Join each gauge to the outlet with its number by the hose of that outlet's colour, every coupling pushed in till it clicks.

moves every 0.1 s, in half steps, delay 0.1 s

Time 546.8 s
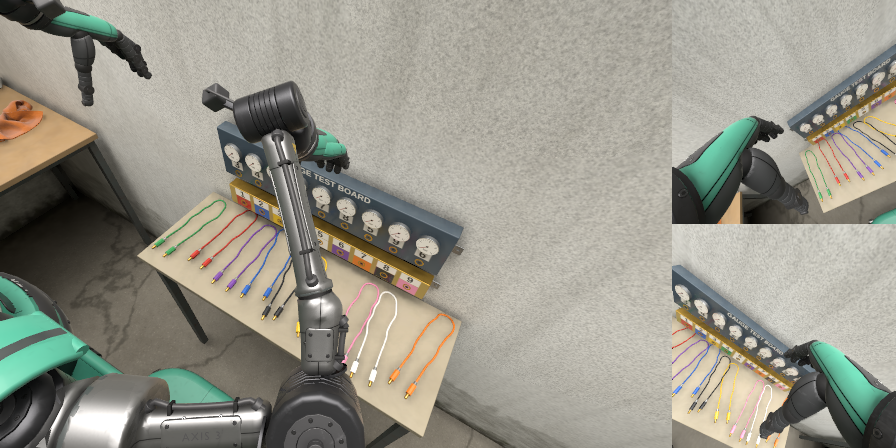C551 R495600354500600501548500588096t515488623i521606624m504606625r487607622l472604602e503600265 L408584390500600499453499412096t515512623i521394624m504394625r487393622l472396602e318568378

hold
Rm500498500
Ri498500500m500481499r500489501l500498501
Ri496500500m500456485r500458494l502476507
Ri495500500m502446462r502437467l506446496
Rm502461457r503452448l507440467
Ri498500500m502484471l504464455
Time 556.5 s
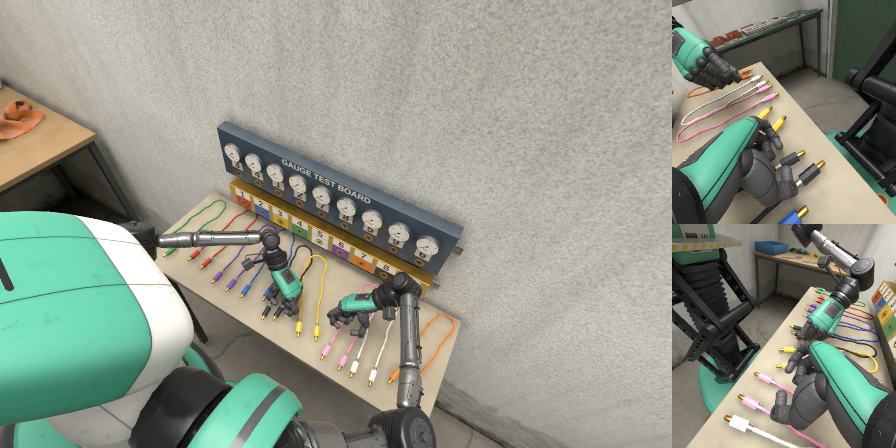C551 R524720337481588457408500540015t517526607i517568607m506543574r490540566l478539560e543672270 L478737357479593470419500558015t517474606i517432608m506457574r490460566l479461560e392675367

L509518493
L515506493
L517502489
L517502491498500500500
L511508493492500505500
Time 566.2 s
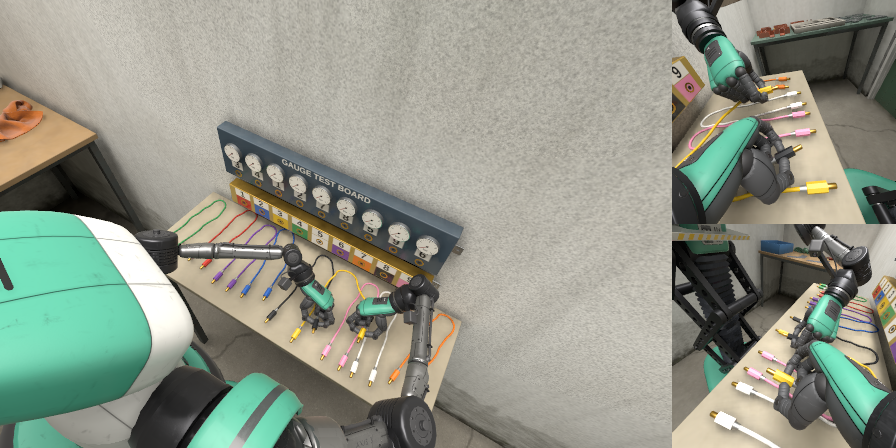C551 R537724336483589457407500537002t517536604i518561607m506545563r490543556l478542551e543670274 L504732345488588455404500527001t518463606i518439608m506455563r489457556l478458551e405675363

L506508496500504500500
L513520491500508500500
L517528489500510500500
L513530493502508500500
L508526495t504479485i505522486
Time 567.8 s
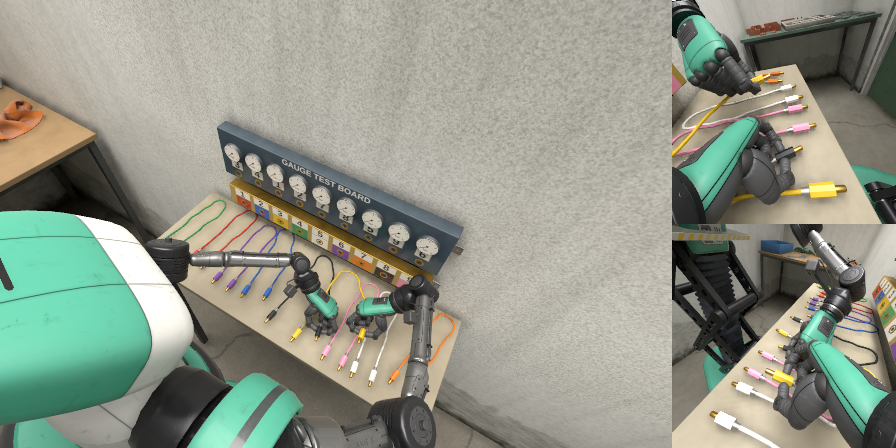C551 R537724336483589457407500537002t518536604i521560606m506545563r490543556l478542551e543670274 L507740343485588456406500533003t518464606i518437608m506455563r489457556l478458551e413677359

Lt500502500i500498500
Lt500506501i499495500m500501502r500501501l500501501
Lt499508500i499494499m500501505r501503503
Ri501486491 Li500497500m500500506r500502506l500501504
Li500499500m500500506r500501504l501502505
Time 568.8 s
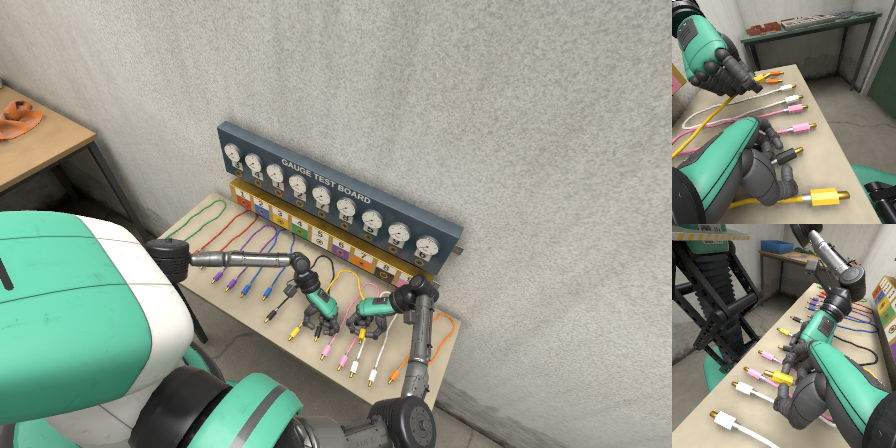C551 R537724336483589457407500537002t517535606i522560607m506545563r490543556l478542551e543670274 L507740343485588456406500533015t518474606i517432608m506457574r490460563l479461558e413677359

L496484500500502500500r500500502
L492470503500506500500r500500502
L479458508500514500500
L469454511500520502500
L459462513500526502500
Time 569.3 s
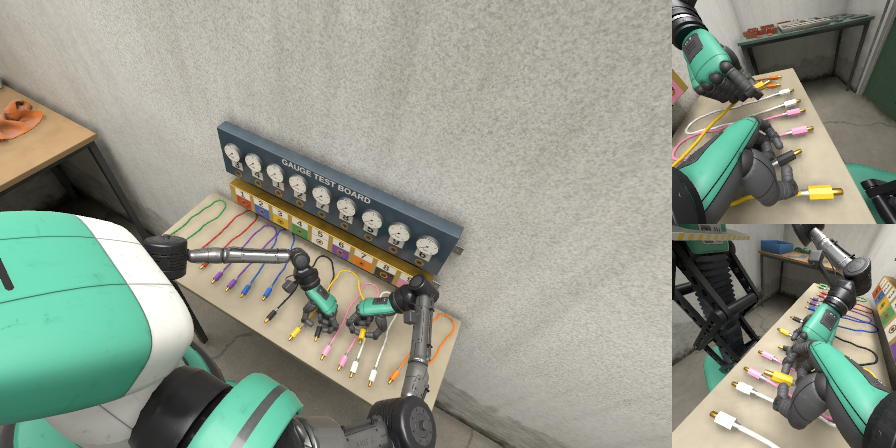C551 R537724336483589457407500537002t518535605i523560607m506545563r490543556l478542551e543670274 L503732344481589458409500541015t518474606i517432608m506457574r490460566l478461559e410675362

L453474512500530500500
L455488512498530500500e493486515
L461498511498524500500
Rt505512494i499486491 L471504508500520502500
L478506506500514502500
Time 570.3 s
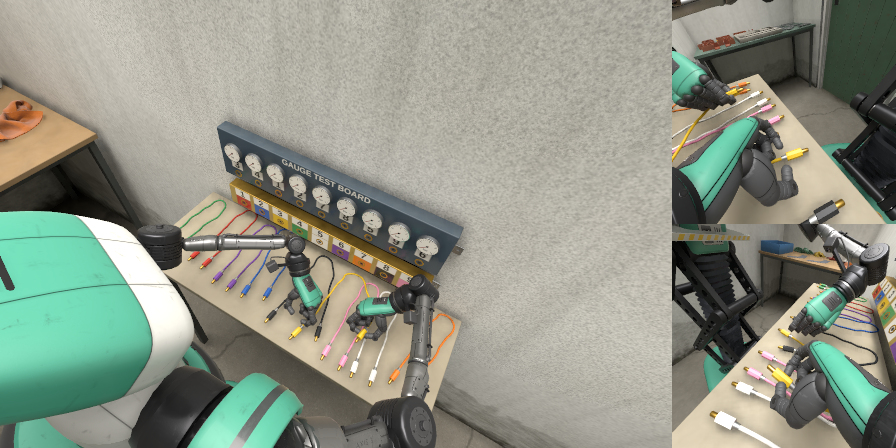C551 R537723336483589457407500537002t522535605i518560607m506545563r490543556l478542551e543670274 L490730348471588464423500564015t518474606i517432608m506457574r490460566l478461559e408672365

L500520472511520491500
L499528468513522489500
Rt500513494 L498530476509516491500
L499530486506508496500
L498524496502504498500
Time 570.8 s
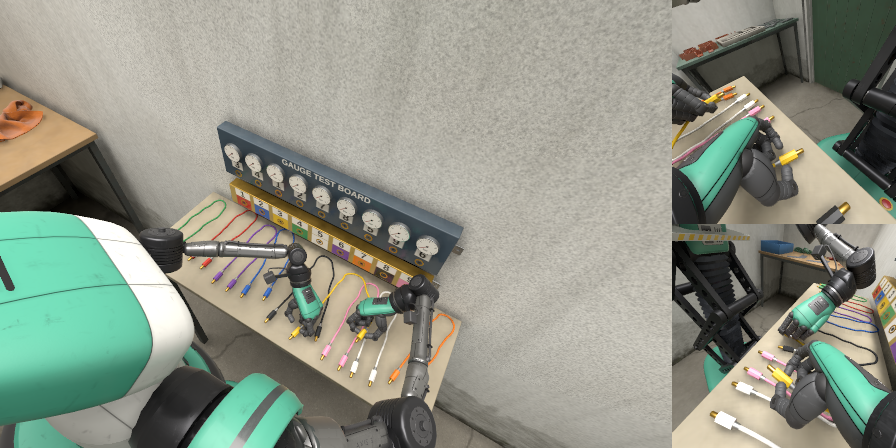C551 R537724336483589457407500537002t521535605i518560607m506545563r490543556l478542551e543670274 L490736343473593475432500573015t517474606i517432608m506457574r490460566l478461559e409674363

L494514504
L491508509
L493508507495498506500
L496512502487500513500
L502514498487500513500
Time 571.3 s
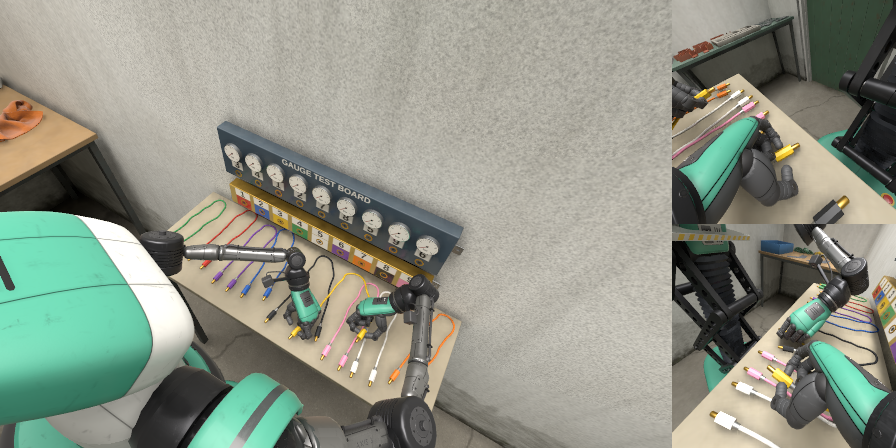C551 R537723336483589457407500537002t521535605i518560607m506545563r490543556l478542551e543670274 L489740344469591472433500574015t517474606i517432608m506457574r490460566l478461559e411675361

L502512496491500511500
hold
hold
L496506498m500499503
Lm500499504
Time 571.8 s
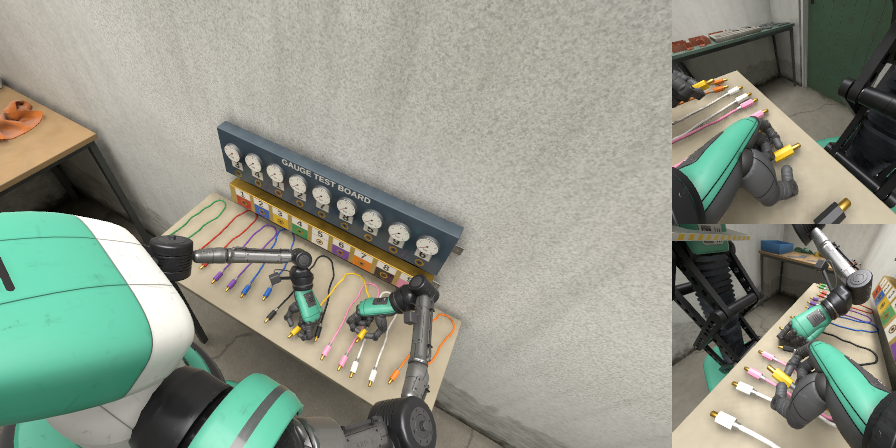C551 R537724336483589457407500537002t521535605i518560607m506545563r490543556l478542551e543670274 L489740343465588468433500574014t517474606i517432608m506457572r490460566l478461559e415675360

Lt500498500i500503500m500499503
Lt500492500i501508500
L496504500t500494500i500503499m500500502
Lt501487495i502512494m499500500r500499498l501500498
Rt500513494i503487492 Lt503478487i505521485m500500497r500500497
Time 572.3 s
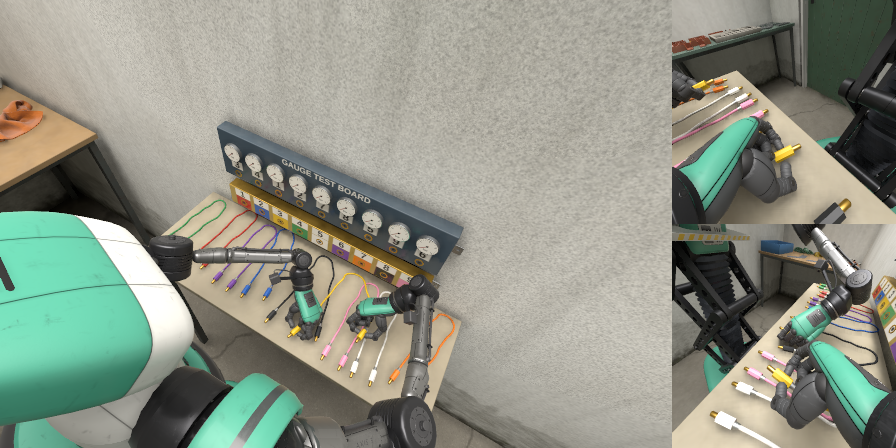C551 R537724336483589457407500537002t521535605i518560607m506545563r490543556l478542551e543670274 L489740343465588468433500574006t518467606i518436607m507457572r490460566l478461559e415675360

Lt504473481i506526480m500500497r500500497l501500497
Li506524483m500500497r500500497
Lt503476484i505524485m500500497r500500497l501499498
Lt503481488i505522488m500500497r500500497l501499498
Lt502483489i504520489m500500497r500500497l500500498
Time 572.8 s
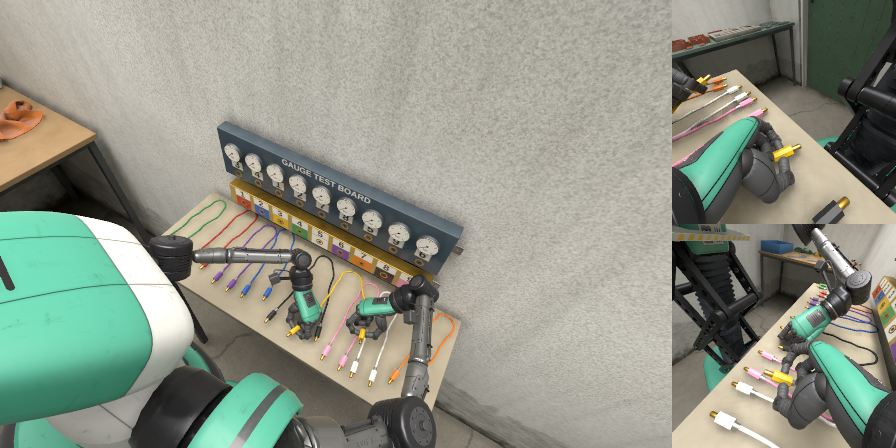C551 R537723336483589457407500537002t518535605i523560607m506545563r490543556l478542551e543670274 L489741344465588468433500574000t518462604i518439606m506456566r490460561l479460555e415675360

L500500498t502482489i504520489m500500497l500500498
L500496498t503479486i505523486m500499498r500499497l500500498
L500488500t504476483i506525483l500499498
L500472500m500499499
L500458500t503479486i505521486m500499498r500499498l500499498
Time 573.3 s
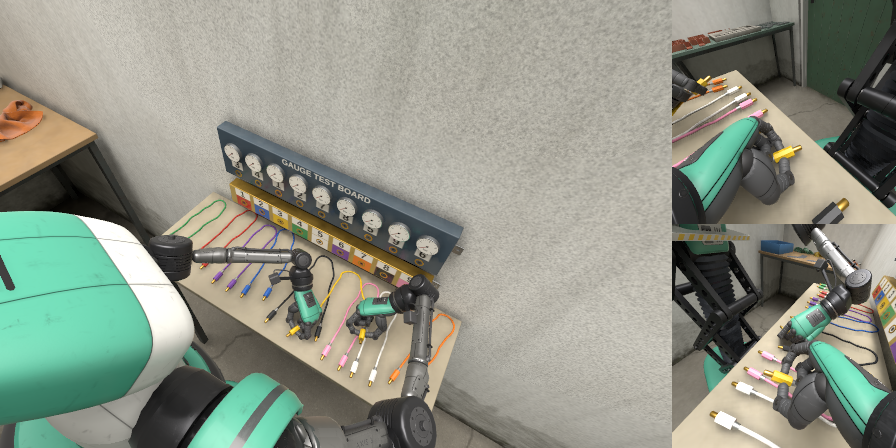C551 R537724336483589457407500537002t518535605i523560607m506545563r490543556l478542551e543670274 L489738343465588468433500574001t518463605i518440606m506455563r490459557l479459552e414674360

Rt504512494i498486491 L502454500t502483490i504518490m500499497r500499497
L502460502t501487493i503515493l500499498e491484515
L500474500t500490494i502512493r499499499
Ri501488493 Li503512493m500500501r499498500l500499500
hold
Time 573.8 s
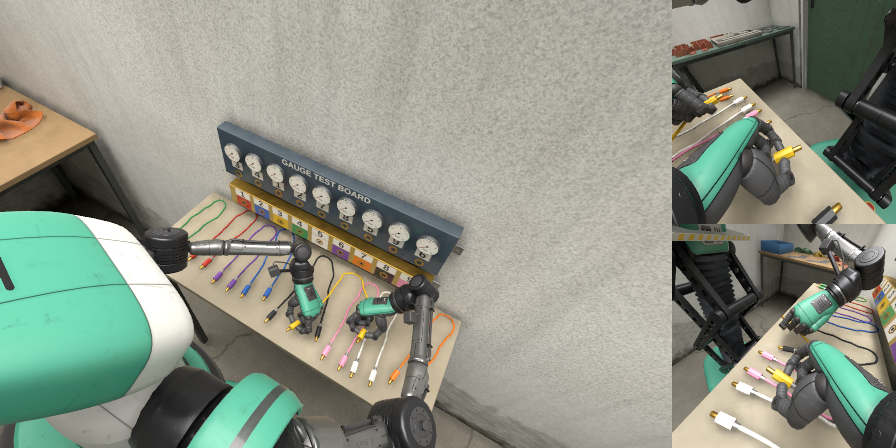C551 R537723336483589457407500537002t520535605i518560607m506545563r490543556l478542551e543670274 L489731343465588468433500574002t518464605i518439607m506454560r490458555l478458549e412672363

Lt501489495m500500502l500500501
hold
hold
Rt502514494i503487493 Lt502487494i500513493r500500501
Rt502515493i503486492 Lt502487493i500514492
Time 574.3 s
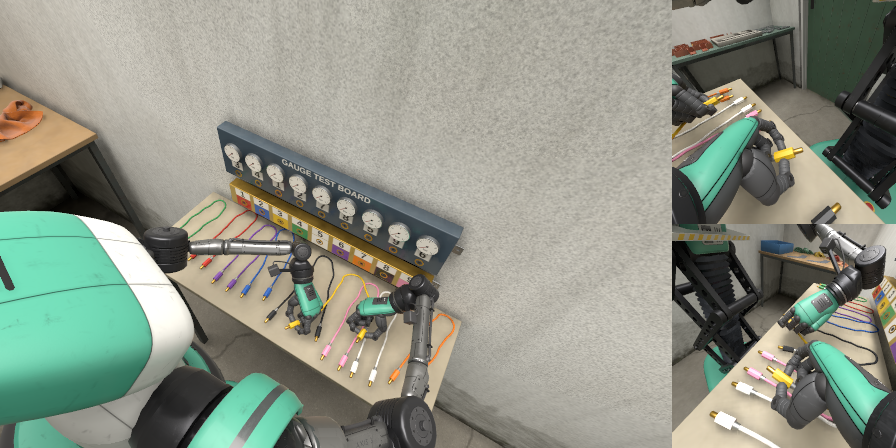C551 R537724336483589457407500537002t521535605i519560607m506545563r490543556l478542551e543670274 L489731343465588468433500574002t517464605i521440607m506454562r490457555l478458550e412672363

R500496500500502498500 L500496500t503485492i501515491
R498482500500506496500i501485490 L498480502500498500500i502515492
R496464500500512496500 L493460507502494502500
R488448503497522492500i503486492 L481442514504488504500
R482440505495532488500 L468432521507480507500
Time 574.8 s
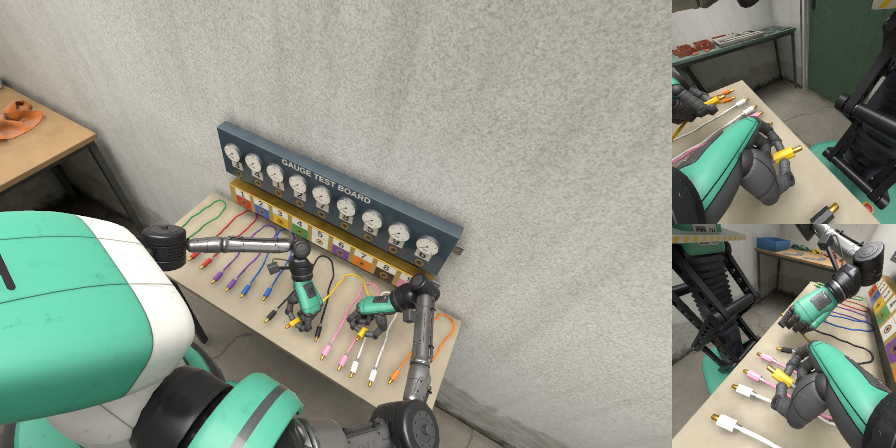C551 R536719336482589458409502542002t521535606i518560607m506545563r490543556l478542551e545669270 L488725344465588468431498572002t518464605i518440607m506454562r490457556l478458551e408670366

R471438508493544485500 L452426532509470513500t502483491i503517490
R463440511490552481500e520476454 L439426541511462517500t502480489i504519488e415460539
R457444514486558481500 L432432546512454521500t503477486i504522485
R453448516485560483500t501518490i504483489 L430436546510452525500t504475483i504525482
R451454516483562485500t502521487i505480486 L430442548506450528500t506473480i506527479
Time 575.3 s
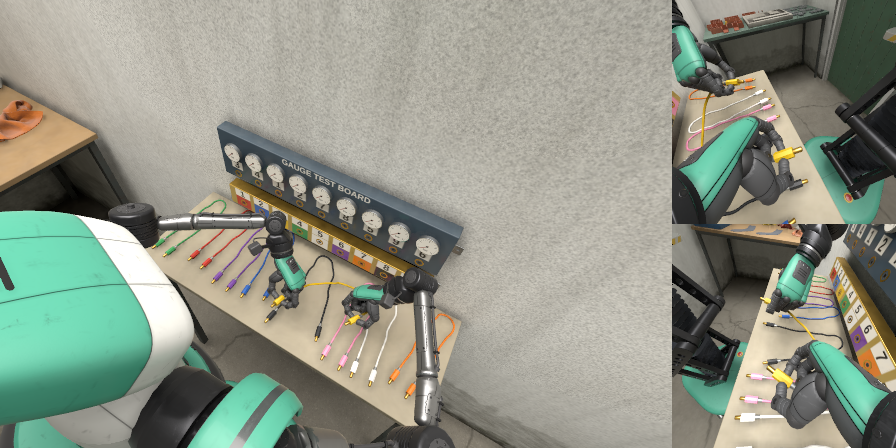C551 R527704339478588458436520575002t521535605i518560607m506545563r490543556l478542551e549664260 L474707353463586465413482546001t517463605i519440607m506454562r490457556l478458551e386661375

R451460516481562486500t502518490i504483489 L432446548504448528500t506470477i506529476
R449462516479562488500t502521488i505480487 L434450546502446528500
R449464516477562490500t502524485i505478484 L435452543500446530500t506472479i507528478
R449464516475564494500 L437452543496446530500t505476483i506526481m500500499r500499498l500500499e444458501
R449466514476564496500t502519489i504481487m500501499r500501499l500501499 L441452541492444531500t504480487i505523485m500499497l500499498
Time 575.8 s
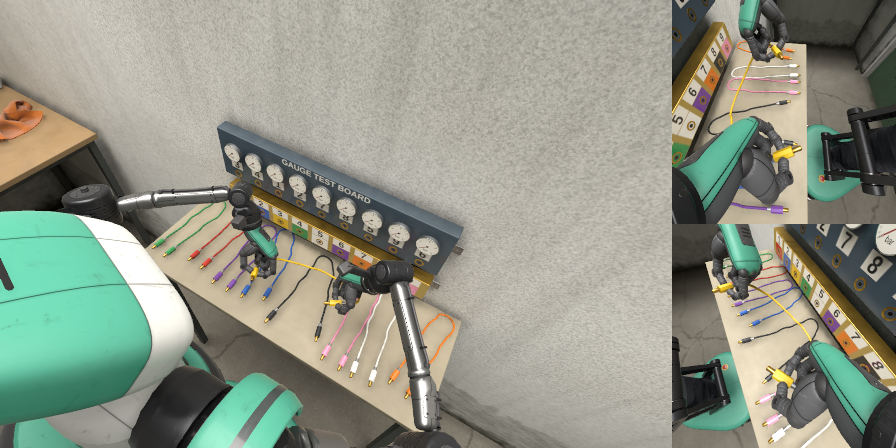C551 R514694343464583458486540591001t519536605i518560607m506545563r490543556l478542551e550662261 L457694365462578450409458502000t517462605i518439607m506454562r490457556l478458550e368651377

R447468516476562498500t502515492i503484490 L447454538491442531500t503483490i504520488r500499498
R449468516476562502500t503513493i503485491 L451456534487442531500t503485491i503517490m500500499l501500500
R449468516474562504500 L456458532484444527500m500501501r499500500
R449468514474562506500 L462460529482446526500m500501502r500500501l501501501
R449470514477562508500m500499501r500499501l500499501 L468466525482450522500t505481489i502520487
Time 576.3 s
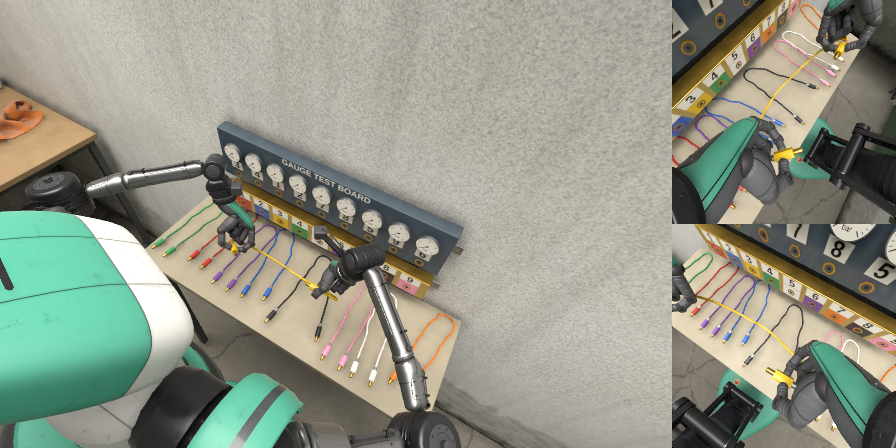C551 R498684348439573469536560571002t519535605i518560607m506546562r490544555l478543550e548662270 L444681374478561424435433465001t517463605i521439607m506454561r490456555l478458549e358644375

R449470514479562512500 L474472520481456518500t505478486i502523484l500500501
R451472514481560514500e490502529 L479474516483462513500t505482489i502520487
R455472514483558515500 L485478513485468509500t504486492i503516491
R459476511485552515500 L489484509489476507500
R465480511487546513500 L492490505493484507500
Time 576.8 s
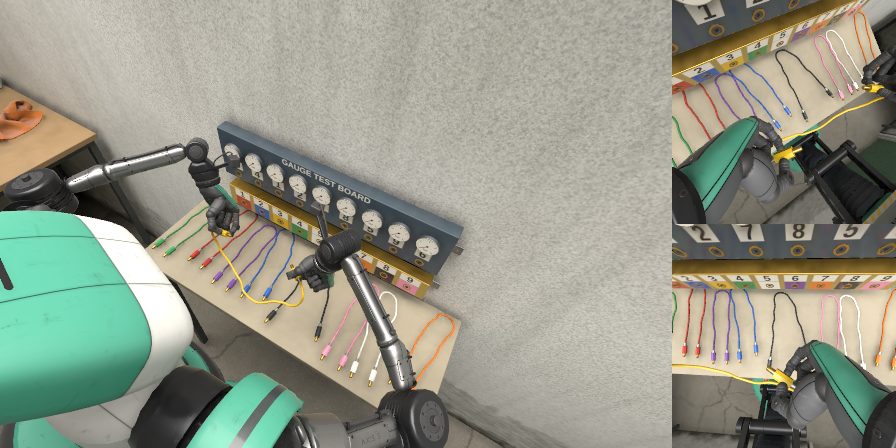C551 R487678353422562492555574539002t520535605i518560607m506545563r490543556l478542551e545664277 L440675377497549413455421458002t518464605i518440607m506455562r490456555l478458550e353642373

R473484508491538513500 L496494502496490504500
R478486506493532511500
R482490503495526508500 L500498500
R488494503497518506500
R496498502498510504500
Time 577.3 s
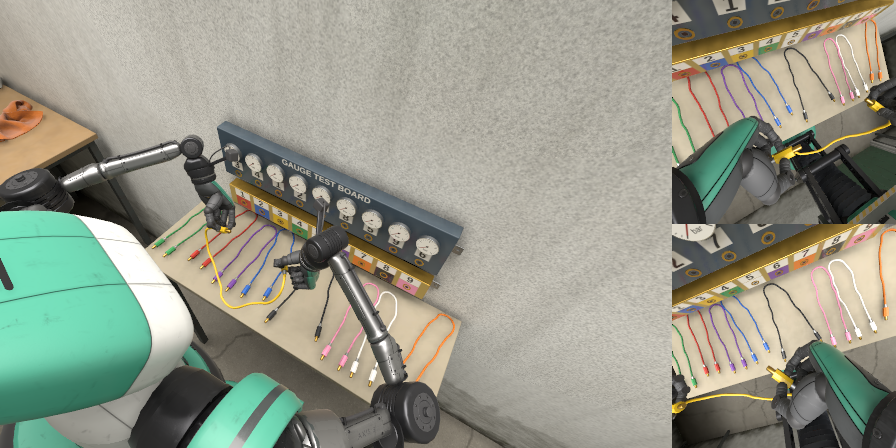C551 R480674356417554513556581516002t520535605i518560607m506545563r490543556l478542551e544666280 L439674378501547412459419457002t519464605i518440607m506454562r490456555l478458550e352642372

hold
hold
hold
Rt500514493l501500500
B500503500
B500513500
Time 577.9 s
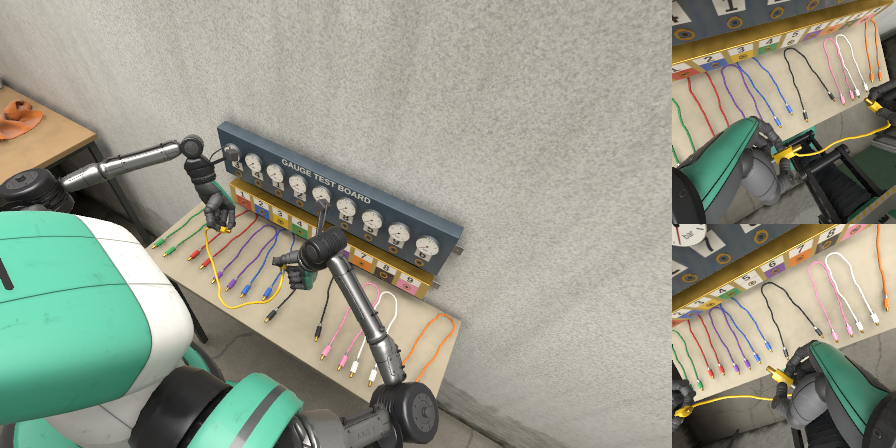C551 R480674356417554514556582515002t519535605i518560607m506545563r490543556l478542551e543666280 L439674378501547412459419457002t519464605i518440607m506454562r490456555l478458550e352642373

B501527500
B501539500
B501546500
B501548500
B502544500
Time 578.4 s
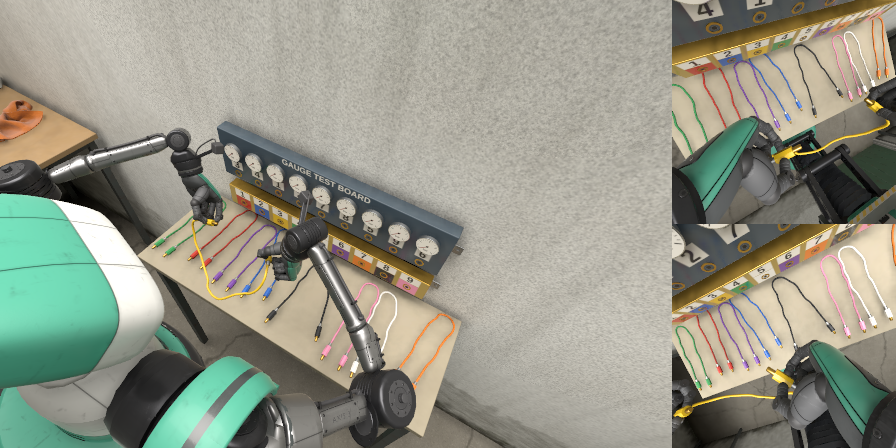C551 R465674364417554514556582515002t519535605i518560607m506545563r490543556l478542551e527666289 L424674386501547412459419457002t519464605i518440607m506454562r490456555l478458550e335642382

L506498496500500500500 B501534500
R508500495 B500520500
hold
hold
hold
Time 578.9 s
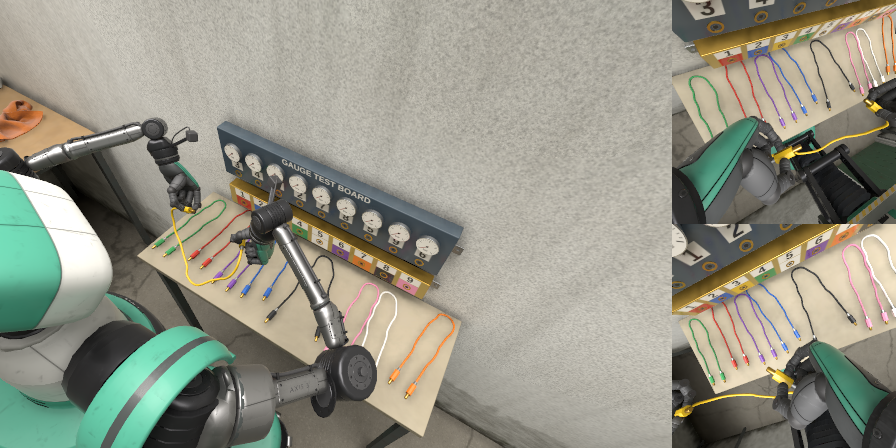C551 R454674371417554514556582515002t519535605i518560607m506545563r490543556l478542551e518666294 L413674392501546411459419457002t519464605i518440607m506454562r490456555l478458550e327642387

Lt502486493m500500501r500501500
hold
hold
hold
hold
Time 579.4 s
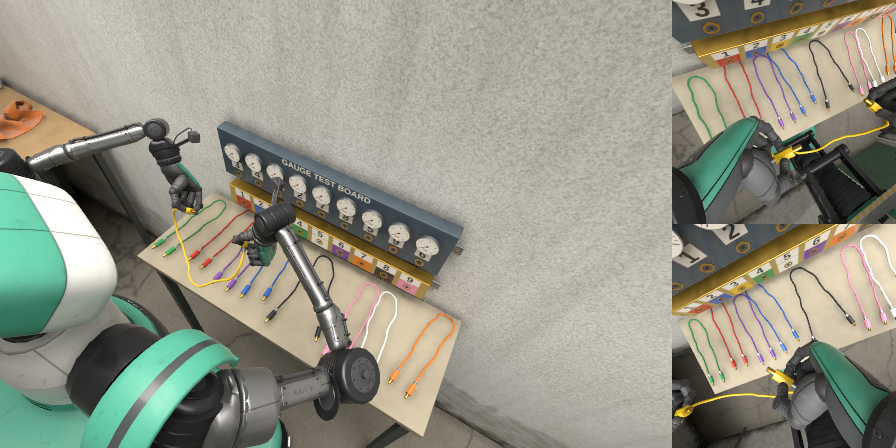C551 R454674370417554514556582515002t519535605i518560607m506545563r490543556l478542551e518666294 L414674392501546411459419457002t518464605i518440607m506454563r490457555l478458550e327642387

hold
hold
hold
R497508506498508506500 L498500502500490500500
R497518512497518512500 L500498504500480500500
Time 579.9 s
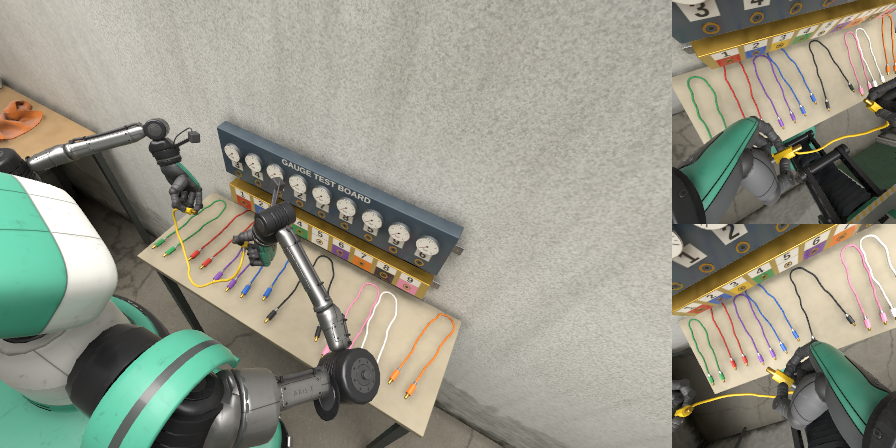C551 R454674370417554514555582515002t519535605i518560607m506545563r490543556l478542551e518666293 L414674392501547411459419457002t518464605i518440607m506454563r490457555l478458550e326642386

R496532522496528520500 L502498504500468500500
R493546533496534524500 L504498506500460500500
R489564543496540530500 L507500509500452500500
R488578549499544534500t502518491i504483489 L507498513500446500500
R488588553503546534500t503521488i505480486 L505500512502448500500
